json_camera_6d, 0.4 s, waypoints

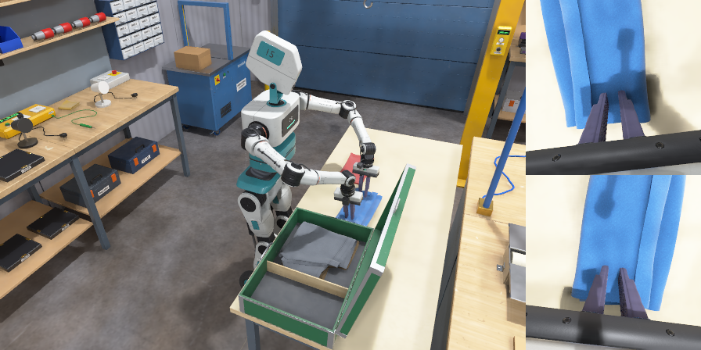R 435 205 1950, 19 74 65, 86 19 -47, 18. L 538 101 2088, 0 91 41, -86 -21 46, 18. Base. Camera 1319, -4 -82 -57
{"right": {"position": [0.435, 0.205, 1.950], "rotation": [0.472, -0.647, 0.599, 0.861, 0.193, -0.471], "gripper": 0.018}, "left": {"position": [0.538, 0.101, 2.088], "rotation": [-0.504, 0.356, -0.787, -0.864, -0.211, 0.458], "gripper": 0.018}, "base": [0.000, 0.000, 0.000]}

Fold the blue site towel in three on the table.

{"right": {"position": [0.441, 0.209, 1.948], "rotation": [0.471, -0.648, 0.599, 0.860, 0.184, -0.477], "gripper": 0.039}, "left": {"position": [0.544, 0.104, 2.086], "rotation": [-0.504, 0.357, -0.786, -0.864, -0.212, 0.458], "gripper": 0.036}, "base": [0.000, 0.000, 0.000]}
